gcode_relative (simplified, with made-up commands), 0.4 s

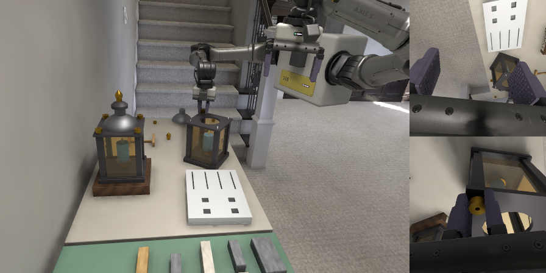R 460 -138 202, 0 0 -100, -84 54 0, 21. L 498 383 483, 0 0 -100, 77 -64 0, 94. Base. Camera 950 861 603, -41 -81 -43, -90 42 7

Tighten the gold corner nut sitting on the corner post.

T1 G91 G1 X0.0 Y0.0 Z0.0 A0.0 B0.0 C-5.7 S15.8
